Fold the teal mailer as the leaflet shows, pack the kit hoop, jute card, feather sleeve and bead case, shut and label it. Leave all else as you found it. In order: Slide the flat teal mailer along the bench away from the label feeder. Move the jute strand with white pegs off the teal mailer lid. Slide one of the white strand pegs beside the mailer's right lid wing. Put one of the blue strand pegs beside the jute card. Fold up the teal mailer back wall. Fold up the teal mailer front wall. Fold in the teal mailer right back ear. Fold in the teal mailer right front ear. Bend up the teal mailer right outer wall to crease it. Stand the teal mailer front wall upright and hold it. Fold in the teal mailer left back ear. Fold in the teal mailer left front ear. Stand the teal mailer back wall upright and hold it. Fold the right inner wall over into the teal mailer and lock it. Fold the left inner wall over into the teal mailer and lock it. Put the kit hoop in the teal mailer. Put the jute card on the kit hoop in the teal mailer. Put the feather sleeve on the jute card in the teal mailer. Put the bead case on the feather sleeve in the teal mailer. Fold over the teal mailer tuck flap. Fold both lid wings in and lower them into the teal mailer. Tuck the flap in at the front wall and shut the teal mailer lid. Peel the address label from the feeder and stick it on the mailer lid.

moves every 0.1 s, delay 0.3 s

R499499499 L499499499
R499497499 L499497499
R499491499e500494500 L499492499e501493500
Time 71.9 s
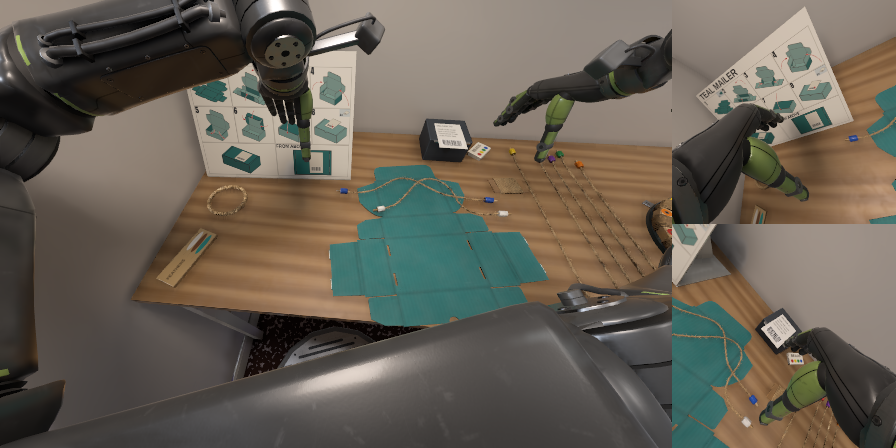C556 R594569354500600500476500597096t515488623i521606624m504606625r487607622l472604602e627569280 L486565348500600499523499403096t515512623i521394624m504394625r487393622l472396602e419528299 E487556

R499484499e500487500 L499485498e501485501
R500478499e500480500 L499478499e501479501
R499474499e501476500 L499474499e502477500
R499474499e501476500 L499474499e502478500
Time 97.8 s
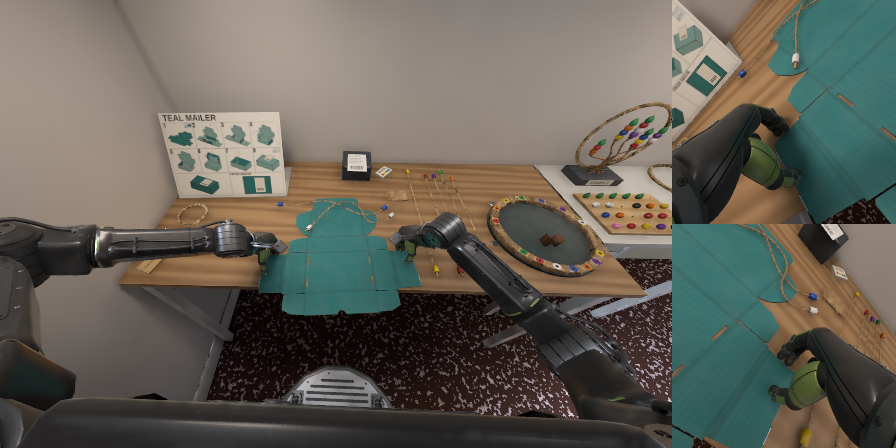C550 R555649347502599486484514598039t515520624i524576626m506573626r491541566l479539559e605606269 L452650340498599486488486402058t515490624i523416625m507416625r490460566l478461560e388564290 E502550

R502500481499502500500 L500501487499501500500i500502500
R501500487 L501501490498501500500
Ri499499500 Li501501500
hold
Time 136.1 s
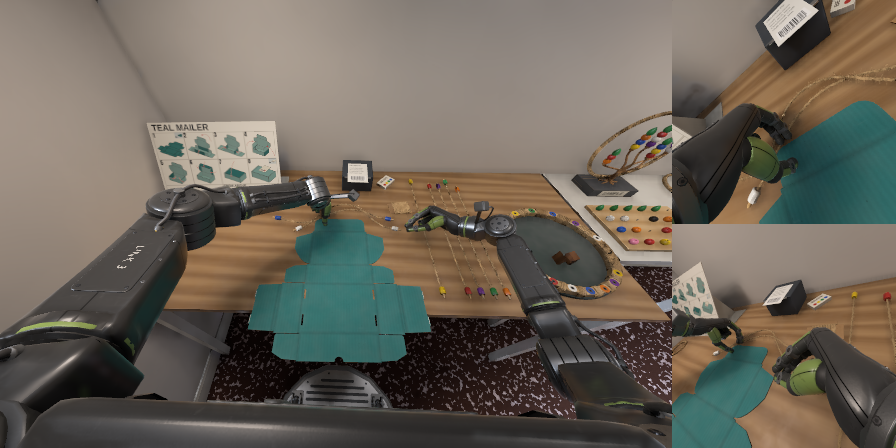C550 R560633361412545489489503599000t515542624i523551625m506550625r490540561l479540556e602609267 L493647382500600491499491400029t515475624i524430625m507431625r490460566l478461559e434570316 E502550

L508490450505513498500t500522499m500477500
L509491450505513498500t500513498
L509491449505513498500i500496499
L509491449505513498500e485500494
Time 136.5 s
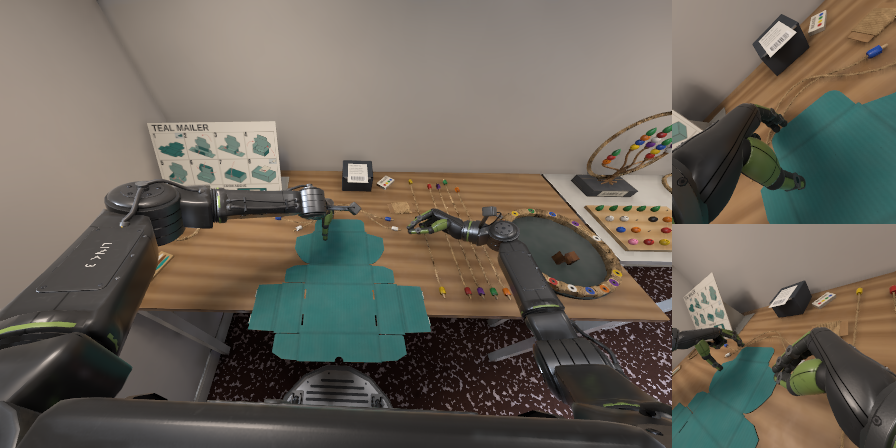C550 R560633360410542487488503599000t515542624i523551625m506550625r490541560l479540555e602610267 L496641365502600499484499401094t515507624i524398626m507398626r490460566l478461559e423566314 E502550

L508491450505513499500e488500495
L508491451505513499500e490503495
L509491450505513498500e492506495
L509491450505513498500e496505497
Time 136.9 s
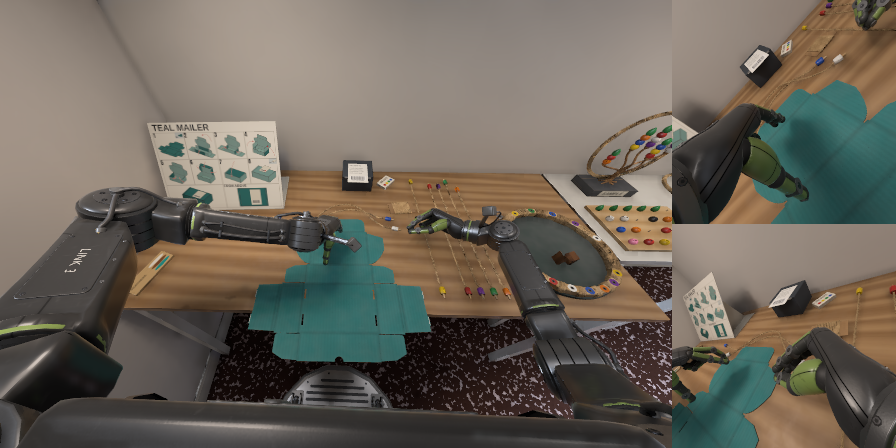C550 R560633360410542487488503599000t515542624i523551625m506550625r490541560l479540555e602609267 L500638346504600506468507405096t515512623i524396625m507394626r490460566l478461559e417567311 E502550

L508491450505513498500e498507497
L508491450505513498500e501508498
L508491453504512498500e504509499
L506494469503508499500e504506501
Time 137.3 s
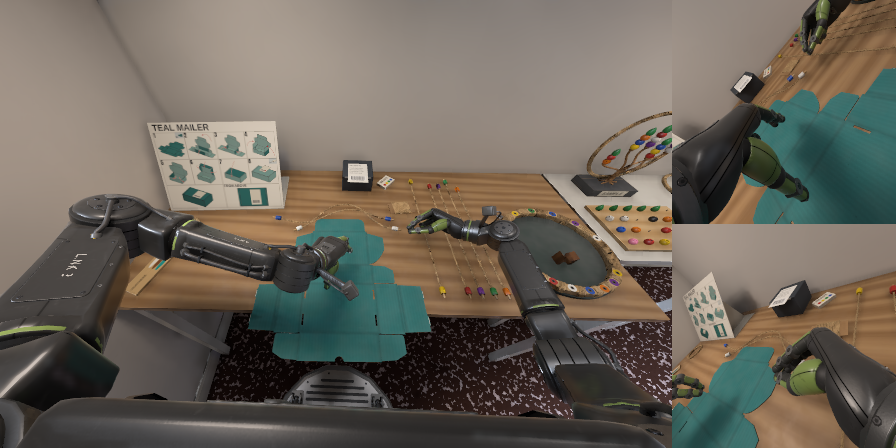C550 R560633361410542487488503599000t515542624i523551625m506550625r490541560l479540555e602609268 L504633326509599513451515414096t515513623i524395625m507394626r490460566l478461559e413569310 E502550

hold
L499499498
hold
hold
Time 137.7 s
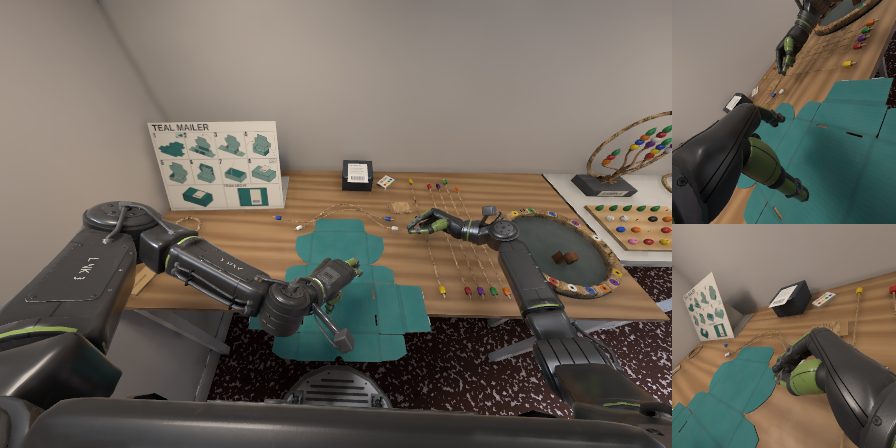C550 R560633361410542487488503599000t515542624i523551625m506550625r490541560l479540555e602609268 L507630310513598517440521423096t515513623i524395625m507394626r490460566l478461559e415573309 E502550

hold
hold
R498499499 L498500499
hold
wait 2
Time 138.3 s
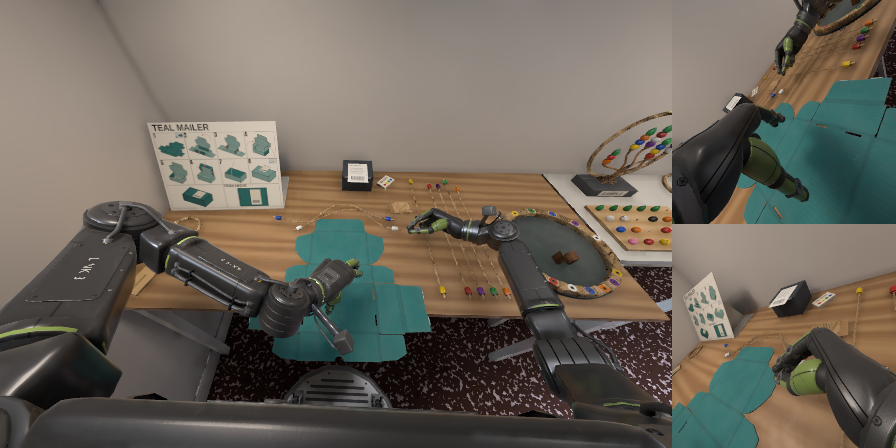C550 R560633361410542488488503599000t515542624i523551625m506550625r490541560l479540555e601610268 L507630310513598517440521423096t515513623i524395625m507394626r490460566l478461559e414572309 E502550

Lt503498501i500497499m500499500
Lt531478502i501488495m499492499r500500502l501500501
Lt556448491i501478488m499481496r499494531l500501513
Lt555421471i503466475m498463484r494455554l493482539
Lt521411454i502475480m498466483r494409538l485442540
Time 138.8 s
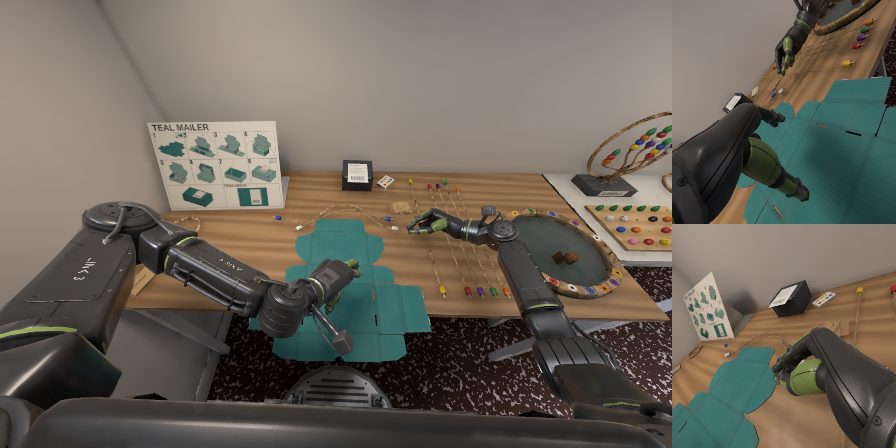C550 R560633361410542487488503599000t515542624i523551625m506550625r490541560l479540555e601610268 L507631310513598517440521423096t517511623i524394624m507394626r490460566l478461559e414573309 E502550

Lt487430459m499475483r496406504l482422515
Lm499488489r495442482l484437490
Lt488487491i500497497m500494494r498481487l494468482
Lt493495498i500494493r498492492l499489491
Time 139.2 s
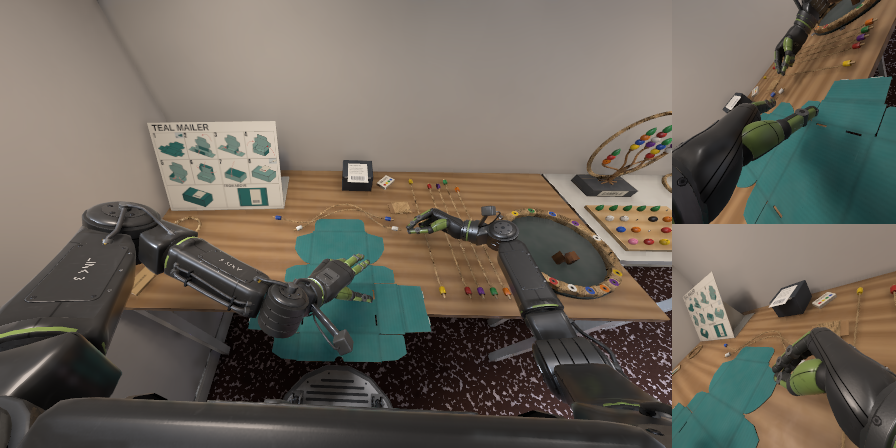C550 R560633361410542487488503599000t515542624i523551625m506550625r490541560l479540555e601610268 L507631310513598517440521423040t573412583i526363604m504352608r485380616l465411604e414573309 E502550

Lt496498499r499494494l501495495 B496500501
Lt496498500l501498498 B485499502
Lm500500499 B470498504
Lt495498500r500499499 B459497506
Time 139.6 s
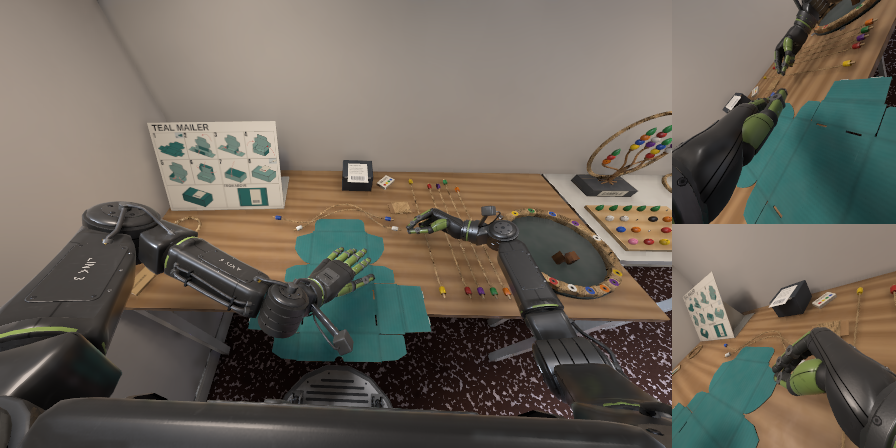C550 R560633360410542487488503599000t515542624i523551625m506550625r490541560l479540555e601610267 L507631310513598516440521423029t558397575i526360601m504346602r483358600l460378586e414572309 E502550

Lt500500499i501497496m500500499 B460497506
Lt501500500 B471498504
Lm500500501
hold
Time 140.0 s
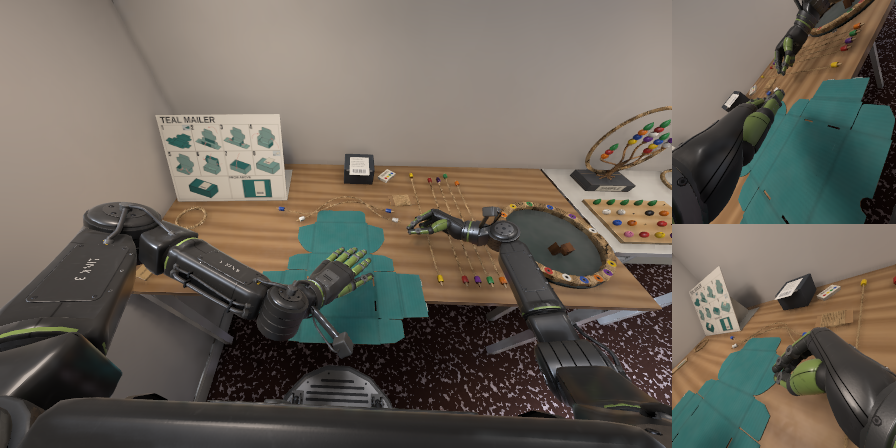C550 R560632360410542488488503599000t515542624i523551625m506550625r490541560l479540555e602610267 L507630309513598517440521423027t554395574i526359601m504347601r482355597l460377585e415573310 E502550

hold
Lm500501500
hold
hold
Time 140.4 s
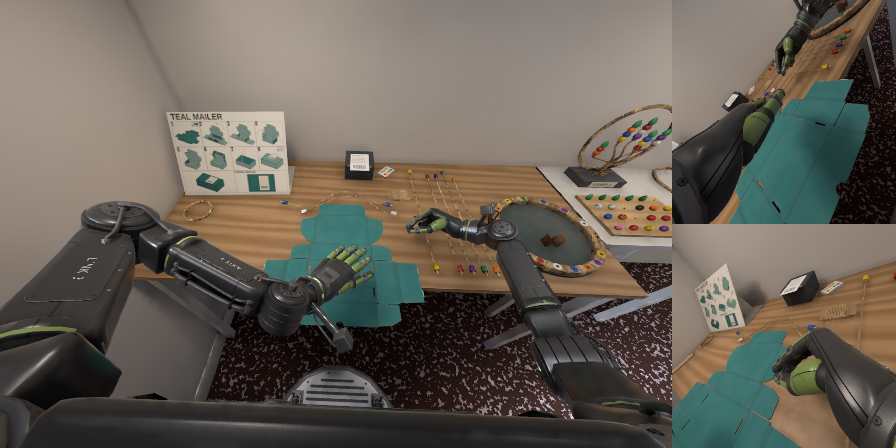C550 R559633362410542488488503599000t515542624i523551625m506550625r490541560l479540555e601610269 L507631311513598517440521423028t556396574i527359601m504346602r482355597l460377585e414572310 E502550

hold
hold
hold
hold
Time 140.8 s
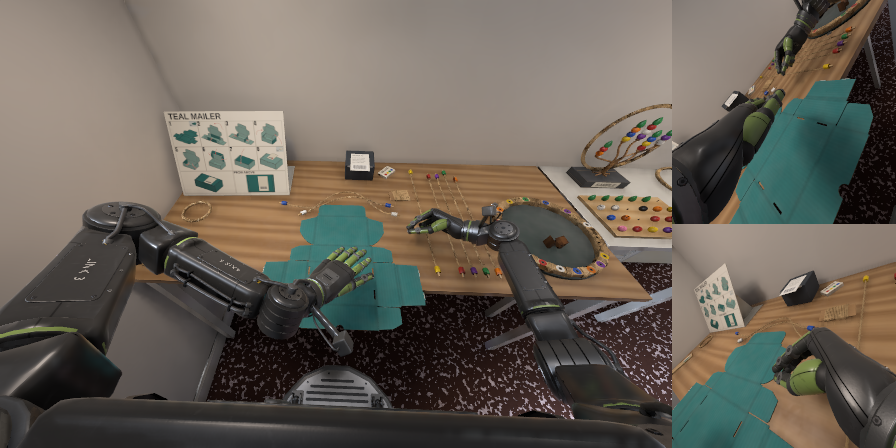C550 R560633361410542488488503599000t515542624i523551625m506550625r490541560l479540555e602610268 L507630310513598517440521423028t556396574i527359601m504347602r482355597l460377585e414573310 E502550

R497512500500501500500 L499518500500501500500
R495523500500503500500 L499537499e499520493
R495519500 L498546500500501500500e500524491
L498544501500501499500e500523490
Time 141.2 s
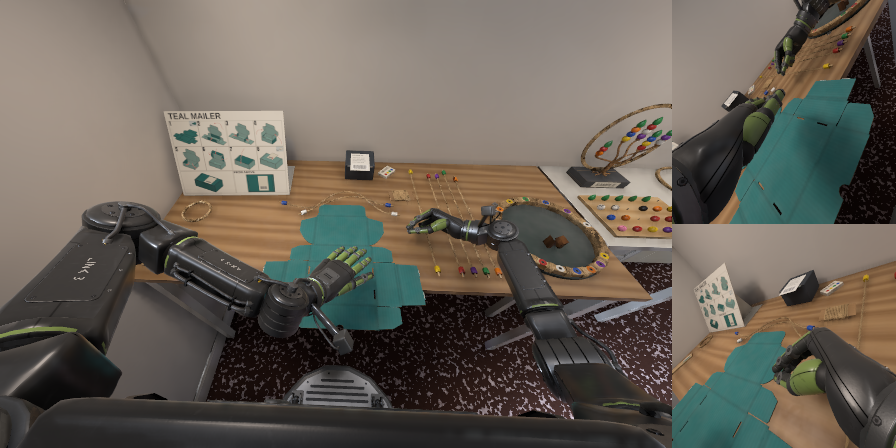C550 R559635361410542488488503599000t515542624i523551625m506550625r490541560l479540555e601610268 L507633310513598517440521423028t556396574i527359600m504347602r482355597l460377585e414574308 E502550

L499541501500501499500e501521490
L499536500500501500500e503518492
L499530500e503515493
L499524500501500500500e503514494
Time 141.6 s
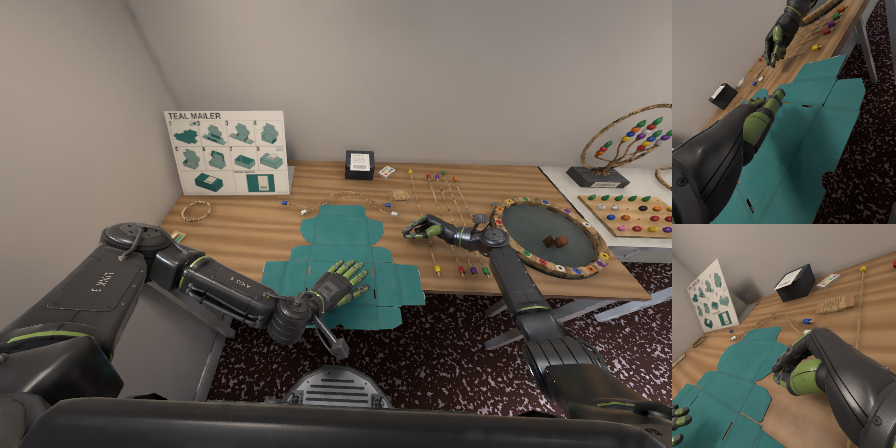C550 R558640361410542490490503599000t515542624i523551625m506550625r490541560l479540555e599612268 L507653311513598516438521424028t556396574i527359600m504347602r482355597l460377585e415584304 E502550

L500515502508500499500e503515492
L499510504515500499500m500501502e503517490
L499508506518500500500i500499498m500501502e505518490
L499507507518500500500m500500501e506518490
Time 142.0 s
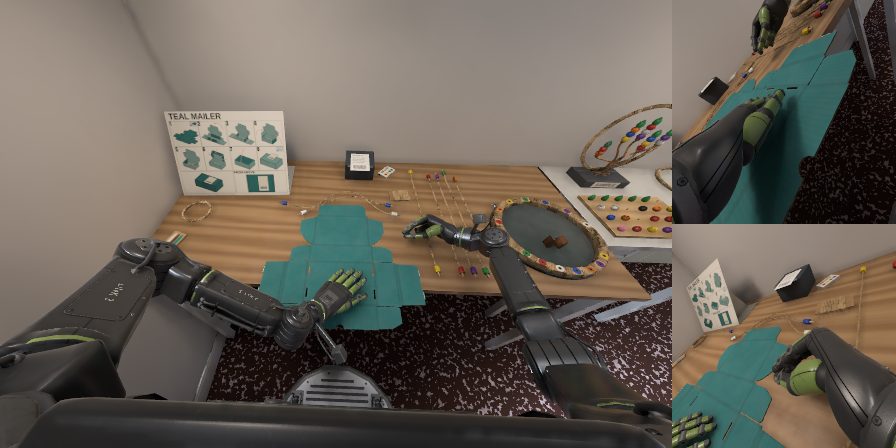C550 R558640361410542490490503599000t515542624i523551625m506550625r490541560l479540555e599612268 L507663312514597521438525426030t556396574i527357598m504346600r482355597l460377585e416591301 E502550

L499506507519500500500i500499497e508517491
L499506507519499500500i500499497
L499507506519499500500i500500499
L499507506517500500500i500498497
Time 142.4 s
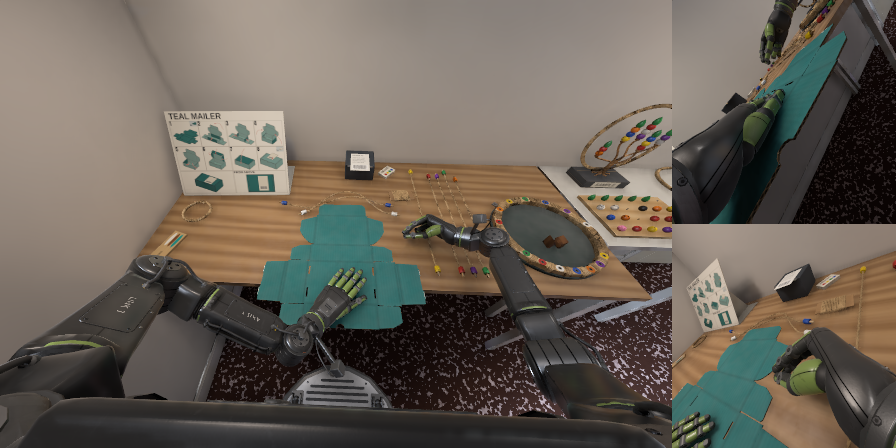C550 R558640361410542490490503599000t515542624i523551625m506550625r490541560l479540555e598612268 L507666315515589543438542434029t556396574i527358599m504346602r482355597l460377585e417596298 E502550

L499505504511500500500i500498497
hold
Li501498497
Lt501501502i501498496
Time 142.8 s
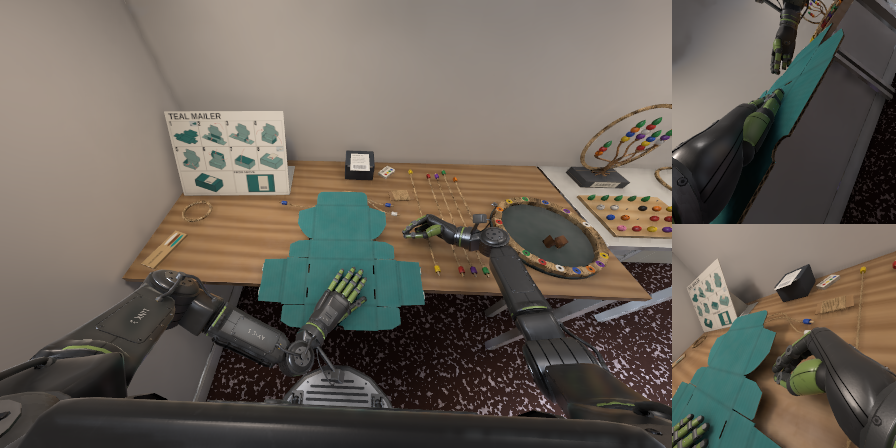C550 R558640362410542490490503599000t515542624i523551625m506550625r490541560l479540555e599612268 L507668318516575564438558447028t555395573i526357598m504346602r482355597l460377585e421603294 E502550

R498500501 Li502499496
R489505508500497500500 Lt501502502i502498496
R478511516500493500500 Lt501502502i502498495
R471512519501491500500 Li500500499m500501501
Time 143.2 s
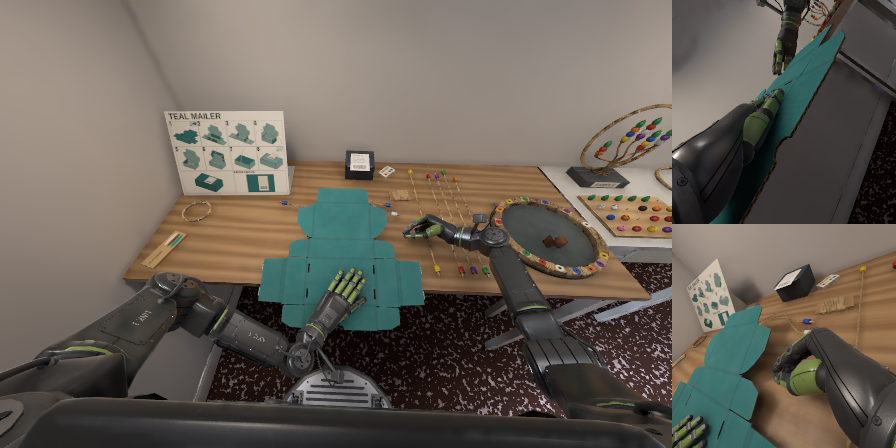C550 R558640362410542490490503599000t515542624i523551625m506550625r490541560l479540555e598612268 L507668318516574565439559448030t555396574i526355596m504346602r482355597l460377585e422604293 E502550

R470511518501492499500 Li499502503m500501501
R470508515500493499500 Lt500501501m500501500
R470505511500493499500 Li499502504
R470502506500494500500 Li500501502
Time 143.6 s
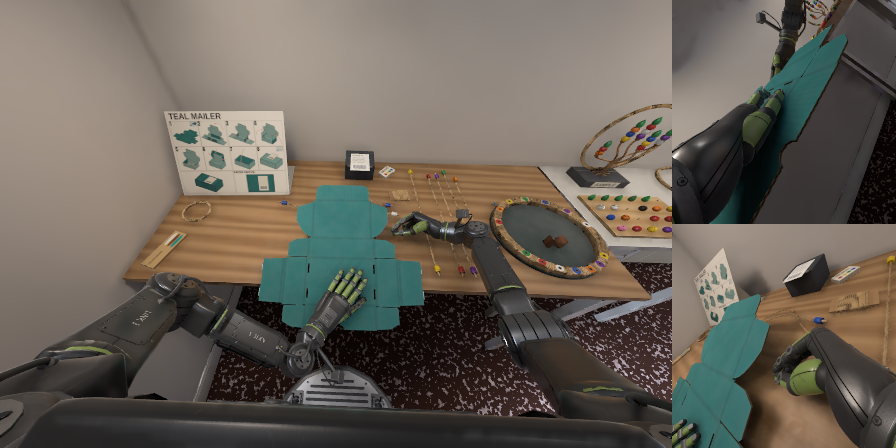C550 R549645368411542481480503598000t515542624i523551625m506550625r490541560l479540555e591610279 L507668318516574565439559448031t555396574i528355593m504346601r482355597l460377585e422604293 E502550

R470503502500496500500 Lt501501502
R471503500500498500500 Lt499500502i500501502
R472504498499498500500 L499500500499499501500t500501502
R481503496499497501500 L499497498492499501500t501501501m500500501
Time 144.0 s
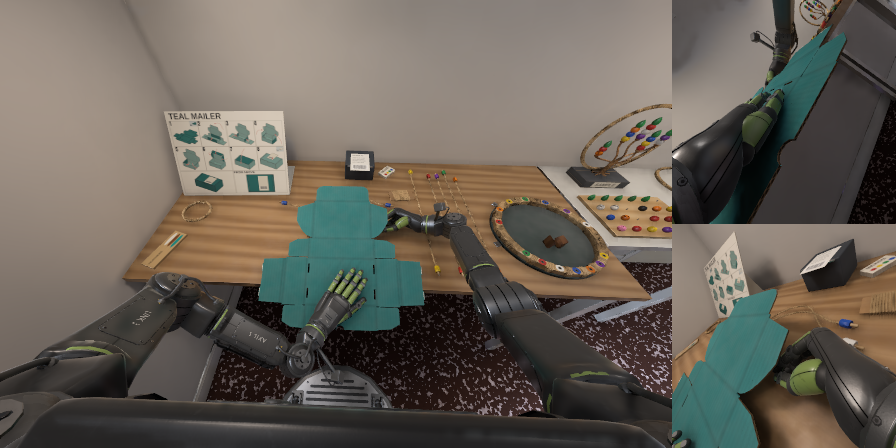C550 R535647372414542472471502596000t515542624i523551625m506550625r490541560l479540554e580605292 L507668318516574565439559448030t555396574i527356596m504347601r482355597l460377585e422604293 E502550

R490503494t500505498m500497499 L499495496485499502500m500501502e493487509
R495503493498498502500t500506498i499497499r499501499l499500500 L499493496481499502500m501501502e492483512
R497502493498498502500m500496499l499501499 L499493494480499501500t500499499e492483511
R497502493498498502500t501506498m500497498r500501498 L499494493480499501500e493483511
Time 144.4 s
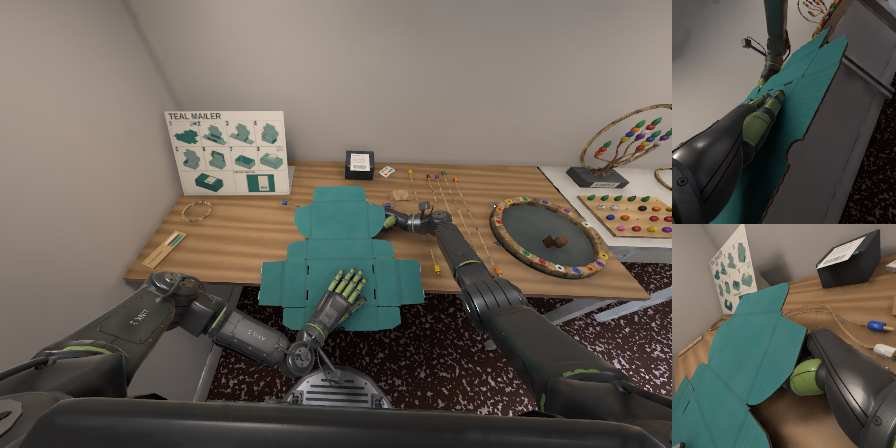C550 R528647372415543470468502595000t515542624i523551625m506550625r490541560l479540554e576605293 L507667317515581557439553442031t555397576i527355596m504346601r482355597l460377585e420602295 E502550

R497501493498499503500t501508498i499496499m499497498r500501498l500501499 L499494494480500502500
R493492489495499507500t501508497r500501498l500500499 L500495494480500502500t500500499m501504504
R489483482492497512500t501510496i499494498m499496497l500500499 L500496493480499502500t501500500r500501502
R488477477491492510500t501506498i499496499m500497499r500501498l500500498 L499499495486499502500t500500499i501502501m501505506
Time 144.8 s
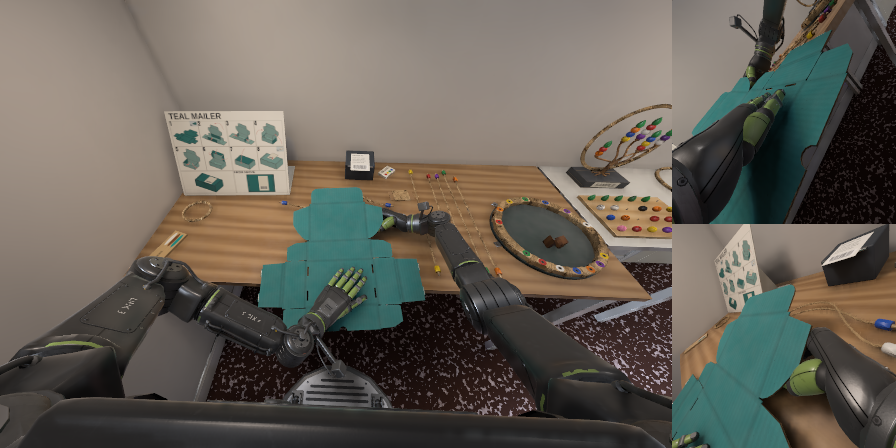C550 R527647370415541467465502594000t515542624i523551625m507550625r490542558l479541553e576605293 L507665314514593534439535429032t556396575i527355596m504344599r482354596l460377585e417595299 E502550

R489478472492487505500t501504499m500498499r500500501l500500501 L499502497t500499500i501502501m501505506r500503504
R491482468495483502500t501508497i499495498m500496498l500500501 Li501503501r500505506
R494487465498482500500t501507498i499495498r500500501 Li501503501m501507508
R496492463502483497500e511503491 Lt500501500i501501499r500505505
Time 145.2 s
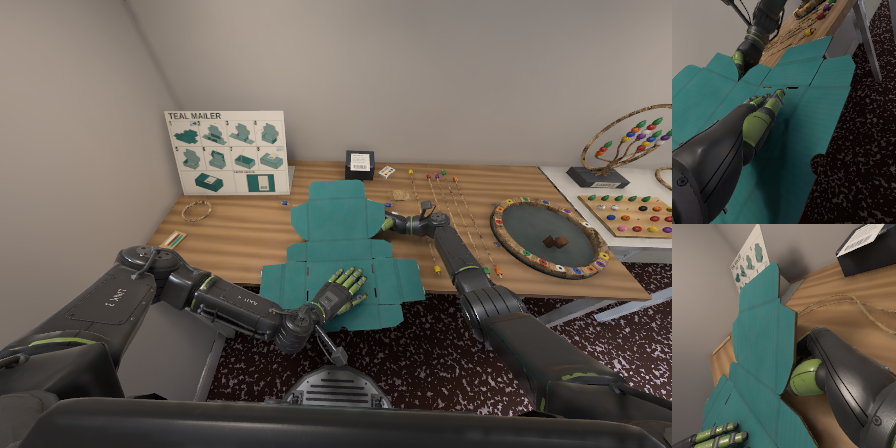C550 R523639361415527454454508589000t515543624i523551626m506550625r490543557l478541552e577608289 L507662312515597520440525424032t556396574i527356597m504343597r482352594l460377585e415592300 E502550

R497497460506484496500t501508497e514507486 Li500501499m501506508r500505505
R498504460509486497500r500500499l500500499e511509483 Lt500500501i500499497m501506508
R498509464510488498500t501505498i499496498m500496498r500500498l500501498 Li500498497m501507508r500504504
R499507477507492499500t500501499i499498499m500498499r500499500l501500500 Li499501502m500506507r500504505
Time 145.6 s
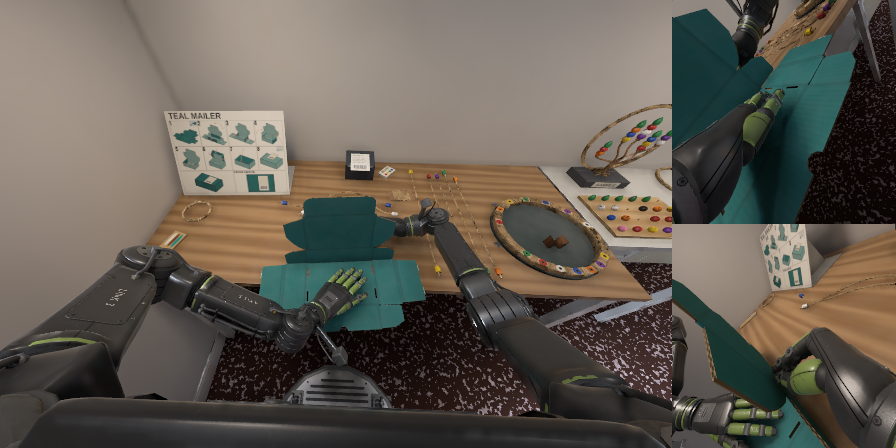C550 R521636347428529437436509576000t515544624i524550626m506551625r490543558l478541553e579609287 L508663311515597519439524424030t555396574i528357596m504344599r483354596l460377585e416592300 E502550

Rt501501499m499496499r500499502l501499502 Li499499501r500503504
R500500498t501505498i499496499m499495498 Lm500507508r500504504
Rm500494498 Li500500502m500507507r500503503
Rt500507498i499495498m500496498 Lm500506507
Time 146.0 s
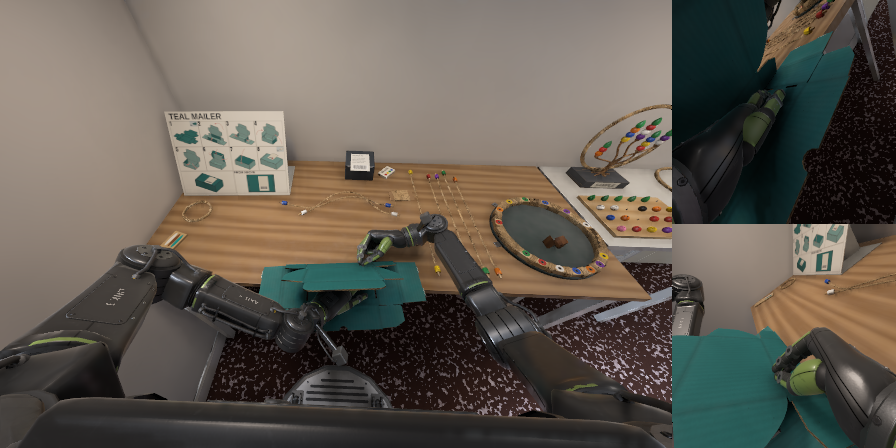C550 R521639336439539431426502567000t515543624i524551626m507551625r490542557l478542552e583612281 L507663312514597519439523424030t556396575i527357595m505345600r483356598l460377585e416591301 E502550

R500499500t501508498r500500499l500500499 Li500501502m500507507r499503503
R500496512496504501500t501510497i498495498m499495497r500501498l500501499 Lm500508508
R502492529492511502500t501510496l500501498 Lm500507507
R503493539491516503500t500506498i499496499m500495498 Lm500508508
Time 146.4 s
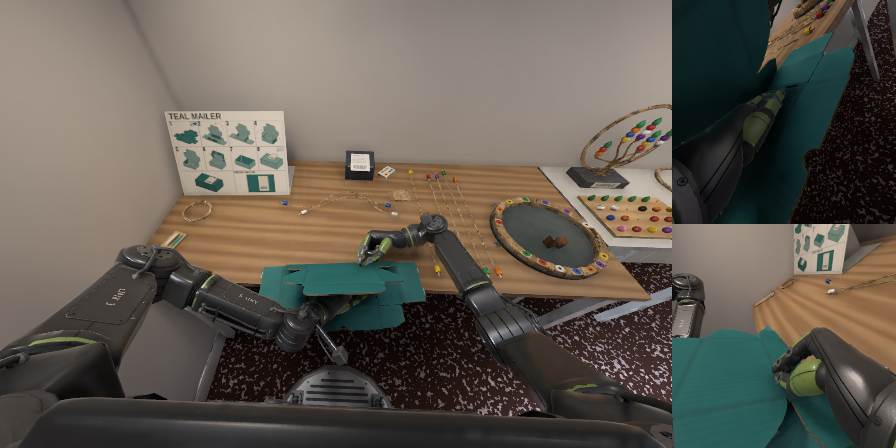C550 R521639336439538431426502567000t515543624i524550625m506550626r490542559l479540554e583612281 L508663312514597519439524424030t555396575i527356596m505346601r483356598l460377585e416591301 E502550

R503497541493518503500m500497498r499500500l501500500
R505503538496519503500t500507498i499495498l500500501
R507507534500520502500t500506498i498496498 Lm500508508r500502503
R520507523501519500500t500507497r500500501
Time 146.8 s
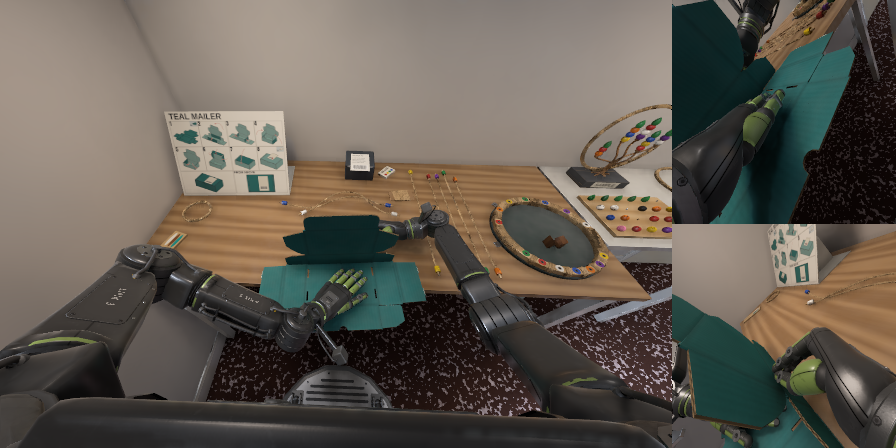C550 R522637348427529438438508578000t516543624i524551626m507550625r490543557l478541552e580610286 L508663312514597519439524424030t555396575i527356597m504346601r482356598l460377585e416591301 E502550

R537504510502517499500t501509497i498495498m499496498 Lr500501502
R551501500502515498500r500500499l501500499 Lm500508509
R555500494502513497500t500502499i500497499m500498499l500500499e533505472 Lm500509509r500501501
R552497490502511494500t500497500i501503500m500504500r500500499 Lm500508509r500503503
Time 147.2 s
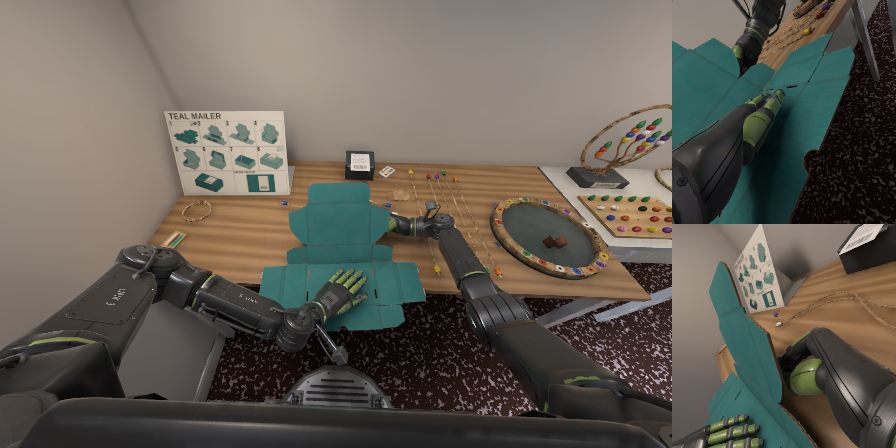C550 R530639362411527463464507593000t515544624i523551626m506550625r490542558l478541553e582610284 L508663312515597519439524424030t555396575i527356597m505346601r482356599l460377585e416591301 E502550

R545495486504509490500t500482502i502516502m500516502r500500502l501499503 Lm500509509
R531492484506506486500t500472501i501527501m501527501r500498507l501497505 L498495499r500501501
R517491483506503483500t500471500i500524500m500528500r500499505l501498506 L498483499e499485509
R507490483507501482500i498517498 L498474500r500499499e499481511
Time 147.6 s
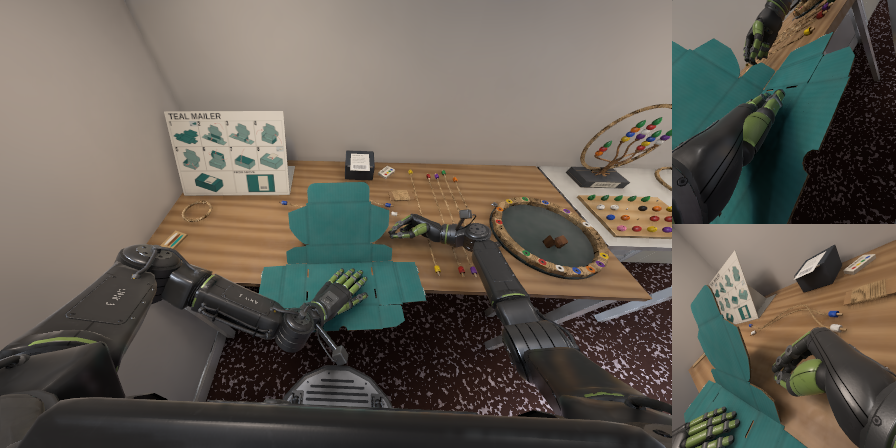C550 R550639360409534478479506598000t516542624i524552626m506552625r490542557l478541552e592612275 L507663312514597519439524424030t555396575i527356597m504346601r482356599l460377585e416591301 E502550

R503490482507500482500i498509498r500500502l500500503 L499470501m500499500r500498498e498481510
R501490482507499482500r500500502 L499469501m500494494e497481509
R501490482507499482500i500502500r500500502 L500469501m500493493
R501491482507499482500r500500502 L499479500
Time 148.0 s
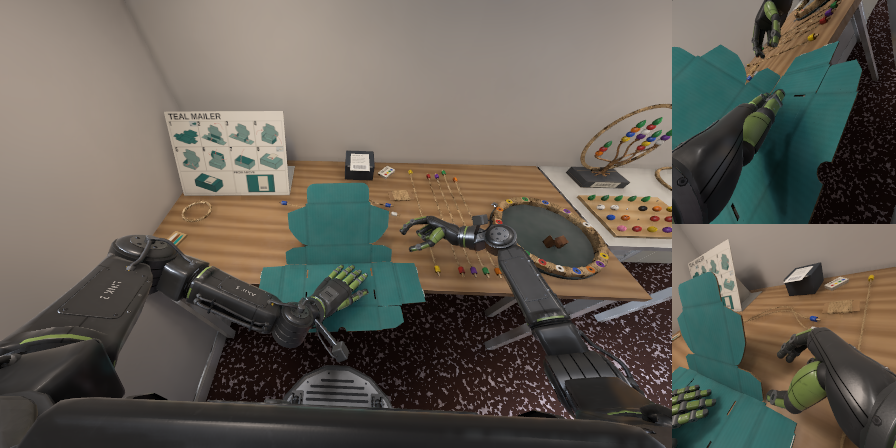C550 R558636353422561487484500599055t515512624i524581625m506582625r490541563l479539558e606609260 L507654312513598517439521424026t555396575i527356597m504354609r482356599l460377585e415585304 E502550

R502490483507500482500r500499501 L499491500
R502490483506500481500 Lm500499499
R501491483506500482500
R500494488505500487500
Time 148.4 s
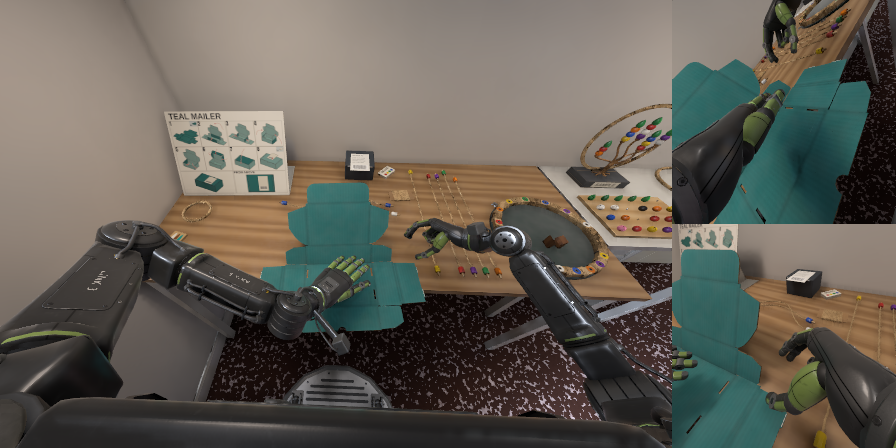C550 R560633346441581494483494598057t515510624i524583625m506583625r490541566l478539560e614604253 L507645312513598516439521424029t555396575i527356597m504347603r482355598l460377585e414580306 E502550

R500497494
hold
hold
hold
